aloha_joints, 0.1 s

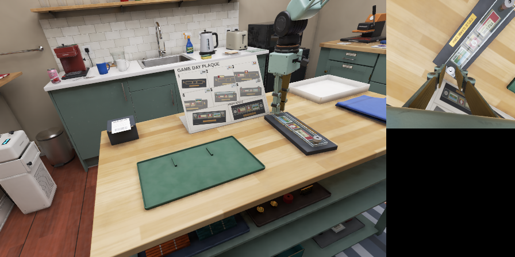R joints 0 60 73 0 46 158, 988 -4 67, 0 0 -100, -38 93 0, 35. Torso joints 225. Camera 331 615 464, 83 -26 -50, -34 -94 -9
[0.005, 1.050, 1.281, 0.000, 0.811, 2.751, 0.20, 0.225]

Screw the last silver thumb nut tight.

[0.004, 1.050, 1.281, -0.001, 0.811, 2.403, 0.20, 0.225]
